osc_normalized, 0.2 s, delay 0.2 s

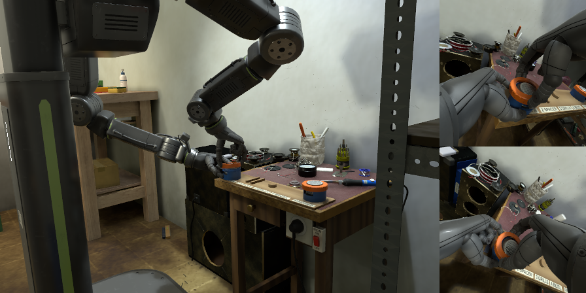R 384 -23 612, -2 2 -100, 99 -12 -3, 53, tips 11 7 104, 19 72 105, 5 73 105, -8 36 47, -18 35 43. L 383 -15 578, 8 -89 -44, -100 -9 0, 29, tips 13 -10 104, 13 -64 105, 5 -38 53, -8 -36 47, -19 -35 42. Base. Camera -233 -819 858, 58 79 -19, 80 -60 -4

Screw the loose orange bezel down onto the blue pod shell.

[-0.001, -0.002, 0.001, 0.000, 0.000, 0.000, 0.06, 0.000, 0.000, 0.000, 0.000, 0.000, 0.000, 0.000, 0.000, 0.000, 0.000, 0.000, 0.000, 0.000, 0.000, 0.000, 0.000, 0.000, 0.000, 0.000, 0.000, 0.000, 0.65, 0.000, 0.000, 0.000, 0.000, 0.000, 0.000, 0.000, 0.000, 0.000, 0.000, 0.000, 0.000, 0.000, 0.000, 0.000, 0.000, 0.000, 0.000]
